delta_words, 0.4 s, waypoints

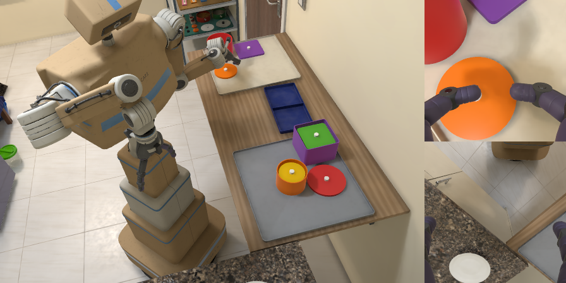R -242 853 668, 0 100 0, 58 0 81, 126, tips 0 -74 146, 0 74 147. L -4 1128 1558, 27 80 53, 90 -1 -44, 28, tips 0 23 130, 0 -22 131. Base. Camera 2095, -7 74 67, 100 9 0

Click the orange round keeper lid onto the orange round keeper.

R near 1 tipaway 0 L left 28 down 19 away 9 ccw 6 open 1t500500500i500500500
